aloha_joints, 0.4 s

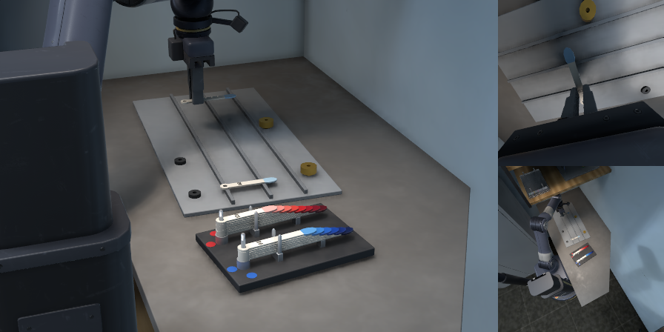R joints 39 36 64 0 80 51, 462 -323 850, 0 0 -100, -100 0 0, 11. Torso joints 293. Base. Camera -954 25 1402, 86 -27 -43, -31 -95 -1
[0.676, 0.623, 1.122, -0.002, 1.392, 0.894, 0.10, 0.293, 0.000, 0.000, 0.000]

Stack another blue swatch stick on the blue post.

[0.808, 0.403, 1.429, -0.004, 1.306, 0.732, 0.00, 0.293, 0.000, 0.000, 0.000]
